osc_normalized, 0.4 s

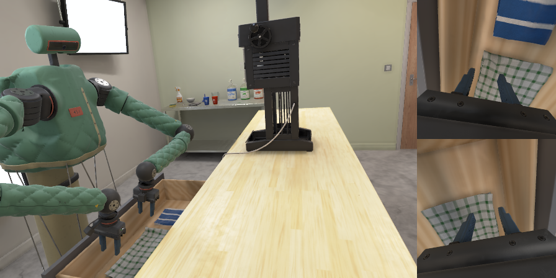R 433 -346 862, -17 1 -99, -98 4 17, 49. L 444 -75 863, -18 1 -98, 98 -4 -18, 49. Camera 1091 -1111 1499, -28 93 -26, 96 26 -10

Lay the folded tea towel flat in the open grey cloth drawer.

[0.203, -0.013, 0.527, -0.008, -0.177, -0.001, -0.28, 0.208, -0.013, 0.528, -0.004, -0.185, 0.001, -0.27]
